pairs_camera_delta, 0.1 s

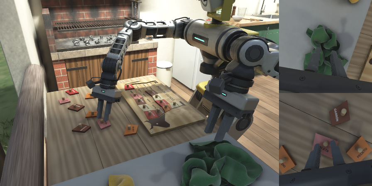R -149 96 813, -18 97 15, -87 -23 43, 25. L 189 99 505, -22 91 35, -44 -42 80, 25. Base. Camera 498, 0 -88 -47

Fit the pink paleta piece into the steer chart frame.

R: position x=-2 y=+9 z=+1 rotation rx=-0.1 ry=-0.1 rz=+0.1 | base forward=+0 left=+0 turn_left=+0.0
